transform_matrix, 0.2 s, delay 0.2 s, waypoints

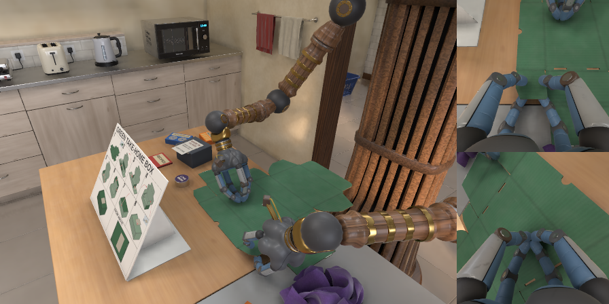R 622 -137 816, 1 55 -83, 1 -83 -55, 2, tips 0 -17 177, 12 -6 177, 0 4 173, -12 -6 177. L 709 99 828, 0 -64 -77, -70 -55 45, 39, tips 0 30 179, 29 0 179, 1 -28 178, -28 0 178. Base. Camera 1097 553 1487, -46 -74 -50, -85 53 -1
right matrix: 1.000 0.007 0.005 0.622 0.003 -0.833 0.554 -0.137 0.008 -0.553 -0.833 0.816; gripper: 0.002; thumb: 0.000 -0.017 0.177; index: 0.012 -0.006 0.177; middle: 0.000 0.004 0.173; ring: -0.012 -0.006 0.177
left matrix: 0.712 -0.702 0.003 0.709 -0.538 -0.548 -0.641 0.099 0.452 0.455 -0.768 0.828; gripper: 0.039; thumb: 0.000 0.030 0.179; index: 0.029 0.000 0.179; middle: 0.001 -0.028 0.178; ring: -0.028 0.000 0.178
base: 0.000 0.000 0.000

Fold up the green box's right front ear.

right matrix: 1.000 0.006 0.004 0.621 0.003 -0.833 0.554 -0.134 0.006 -0.554 -0.833 0.806; gripper: 0.004; thumb: 0.000 -0.015 0.177; index: 0.012 -0.001 0.177; middle: 0.000 0.009 0.176; ring: -0.011 0.000 0.177
left matrix: 0.755 -0.620 -0.215 0.710 -0.647 -0.648 -0.401 0.071 0.109 0.442 -0.891 0.853; gripper: 0.023; thumb: 0.000 0.021 0.179; index: 0.021 0.000 0.179; middle: 0.000 -0.020 0.179; ring: -0.026 0.000 0.179
base: 0.000 0.000 -0.001
